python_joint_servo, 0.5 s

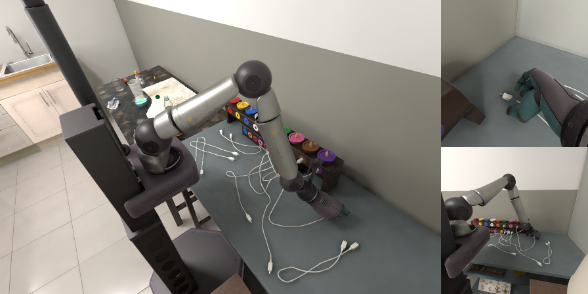R joints 32 65 -15 97 -8 -28 66, 501 -392 22, 50 9 -86, 17 -99 0, 10, tips 18 29 106, 18 65 108, 6 43 74, -10 40 66, -21 39 60. Torso joints 776. Base. Camera -40 -634 801, 35 67 -65, 82 -55 -13
arm.servo_j([0.567, 1.139, -0.257, 1.696, -0.140, -0.485, 1.159])
arm.gripper.move(0.010)
arm.move_thumb(0.018, 0.029, 0.106)
arm.move_index(0.018, 0.065, 0.108)
arm.move_middle(0.006, 0.043, 0.074)
arm.move_ring(-0.010, 0.040, 0.066)
arm.move_little(-0.021, 0.039, 0.060)
torso.move(0.776)
base.move(0.000, 0.000, 0.000)

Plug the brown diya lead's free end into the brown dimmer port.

arm.servo_j([0.631, 1.183, -0.203, 1.638, -0.292, -0.513, 1.144])
arm.move_index(0.018, 0.064, 0.107)
arm.move_middle(0.006, 0.043, 0.073)
